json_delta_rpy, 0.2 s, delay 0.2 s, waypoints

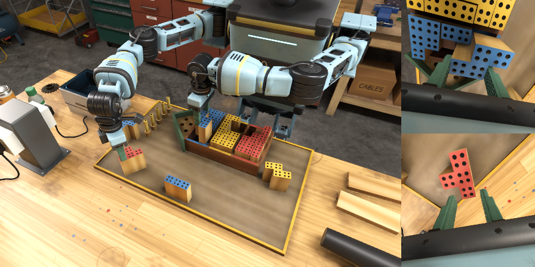R 627 -330 123, 0 0 -100, 56 83 0, 41. L 378 -149 154, -1 -1 -100, 100 -1 -1, 54. Base. Camera 1028 187 800, -63 -33 -71, -45 89 -2

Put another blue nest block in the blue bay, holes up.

{"right": {"position": {"x": 0.9, "y": -0.5, "z": -0.1}, "rotation": {"roll": 0.1, "pitch": -0.1, "yaw": 0.4}}, "left": {"position": {"x": -3.6, "y": 2.7, "z": -8.0}, "grip": 0.39}, "base": {"forward": -0.2, "left": -0.4, "turn_left": 0.0}}
